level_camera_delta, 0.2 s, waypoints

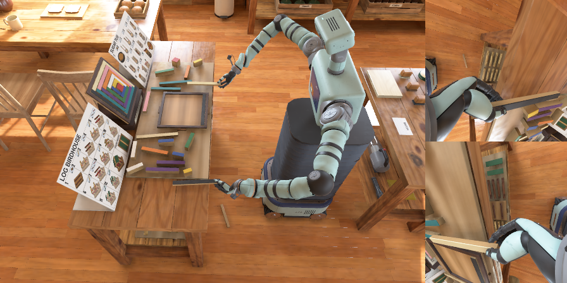R 29 1208 1337, -81 0 -59, 0 100 0, 8, tips 13 29 104, 20 48 105, 3 50 105. L 8 1197 659, -84 0 54, 0 -100 0, 7, tips 13 -29 104, 18 -49 105, 4 -49 105. Base. Camera 2048, -1 80 60, 100 1 0

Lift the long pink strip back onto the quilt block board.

R500478500500500500492t502523490i497485493m500493497 L500500500500500500493t501477490i499514494m500508496 B500500500
